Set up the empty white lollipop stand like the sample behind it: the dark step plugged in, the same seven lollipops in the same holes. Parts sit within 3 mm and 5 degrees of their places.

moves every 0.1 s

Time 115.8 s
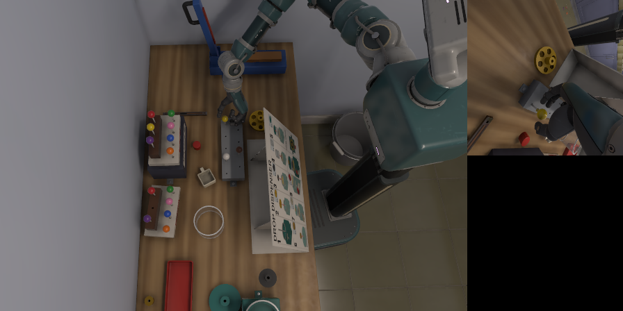C570 R495795391446574460584547475039t515520624i524574626m506574625r490541566l479539559e550696454

hold
R500499500t500504500i500494500m500495500
Rt500504500i500494500m500495500
R501499499i500494500m500495500
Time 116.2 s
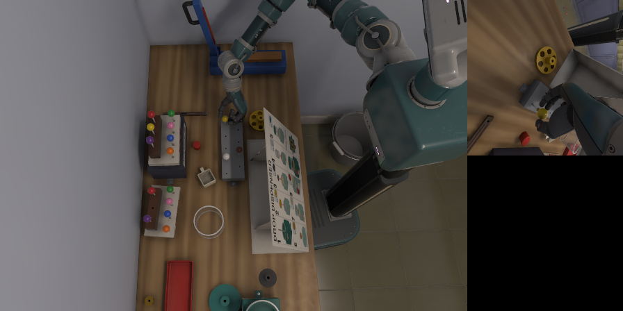C570 R495795391446574460584547475024t515526624i524565626m506566625r490541566l479539559e550696454

Rt500504500i500494500m500495500
Rt500504500i500494500m500495500
Rt500504500i500494500m500495500
Rt500499500i499499499m500495500
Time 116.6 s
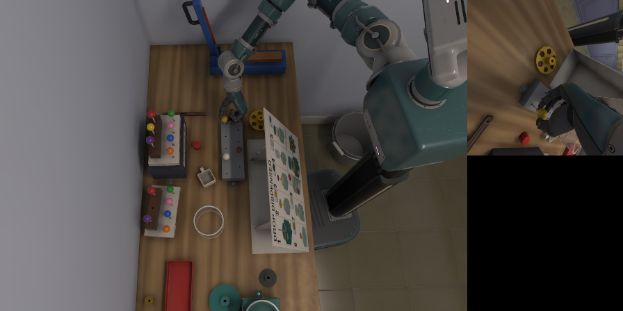C570 R495795391446574460584547475017t515528625i525560626m506560626r490541566l479539559e550696454

Rm500494500
Rt500505499i499495499m500499499
Rt500511498i499492499m500499498r500500498l500500498
R501496499t500510498i500493499r500500497
